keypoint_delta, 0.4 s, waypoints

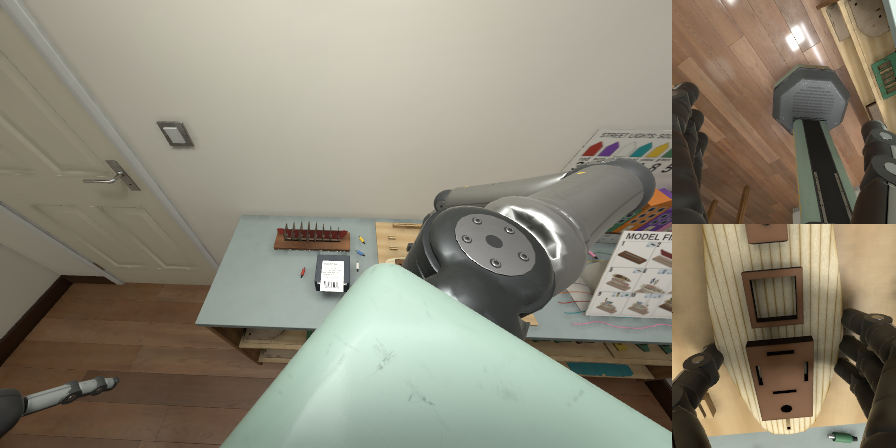R 300 738 432, 0 100 -4, -6 -4 -100, 93, tips 0 -58 145, 23 52 147, 0 52 146, -23 50 146. L -435 464 -13, 0 100 0, 63 0 78, 126, tips 0 76 145, 23 -74 147, 0 -74 147, -23 -74 147. Base. Head -51 49. Camera 767, 0 75 66, 100 0 0

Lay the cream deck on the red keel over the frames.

R499490500500498486502500516t500512502i500494501m500494500r500493500 L500500500500500500500500500 B500500500 E501500
